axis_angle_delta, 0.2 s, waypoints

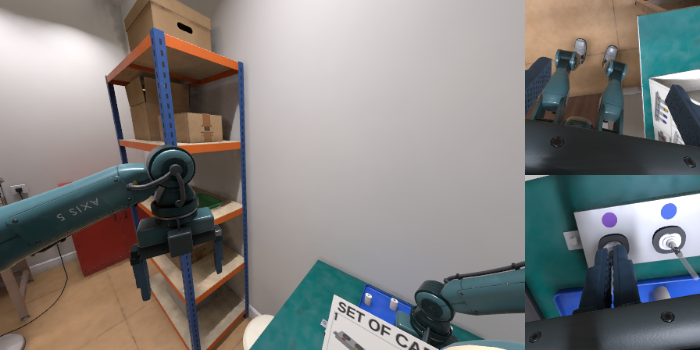R 204 -527 61, -1 1 -100, 90 44 0, 4. L 415 -43 372, 0 0 -100, 0 -100 0, 110. Base. Camera 112 -44 631, 86 -45 -24, -47 -88 0

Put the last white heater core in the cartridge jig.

right position: 0.0 0.0 -0.3; rotation: -0.94 -0.04 -0.35 0.1; gripper: 0.0
left position: 0.0 0.0 0.0
base: 0.0 0.0 0.0
